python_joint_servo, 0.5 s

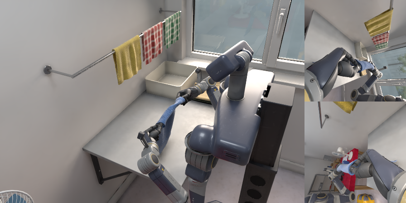R joints 79 20 -38 123 -75 99 -115, 329 -160 1077, -17 98 7, 93 19 -33, 0, tips 26 44 122, 16 55 124, 6 45 62, -10 43 56, -22 42 51. L joints 83 18 -64 132 -88 82 -112, 331 66 1076, -20 -98 8, -92 22 33, 0, tips 24 -43 122, 16 -56 124, 6 -45 63, -10 -43 56, -22 -42 51. Torso joints 520. Base. Camera -112 825 1808, 44 -70 -56, -87 -49 -7
right.servo_j([1.372, 0.347, -0.665, 2.140, -1.305, 1.719, -2.012])
right.gripper.move(0.000)
right.move_thumb(0.026, 0.044, 0.122)
right.move_index(0.016, 0.055, 0.124)
right.move_middle(0.006, 0.045, 0.062)
right.move_ring(-0.010, 0.043, 0.056)
right.move_little(-0.022, 0.042, 0.051)
left.servo_j([1.448, 0.308, -1.125, 2.298, -1.529, 1.424, -1.952])
left.gripper.move(0.000)
left.move_thumb(0.024, -0.043, 0.122)
left.move_index(0.016, -0.056, 0.124)
left.move_middle(0.006, -0.045, 0.063)
left.move_ring(-0.010, -0.043, 0.056)
left.move_little(-0.022, -0.042, 0.051)
torso.move(0.520)
base.move(0.000, 0.000, 0.000)

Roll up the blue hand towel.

right.servo_j([1.386, 0.271, -0.687, 2.100, -1.384, 1.788, -2.129])
right.move_thumb(0.020, 0.072, 0.106)
right.move_index(0.023, 0.024, 0.106)
right.move_middle(0.006, 0.045, 0.063)
right.move_little(-0.021, 0.042, 0.051)
left.servo_j([1.499, 0.163, -1.149, 2.262, -1.627, 1.553, -2.074])
left.move_thumb(0.020, -0.070, 0.107)
left.move_index(0.023, -0.026, 0.108)
left.move_ring(-0.010, -0.044, 0.056)
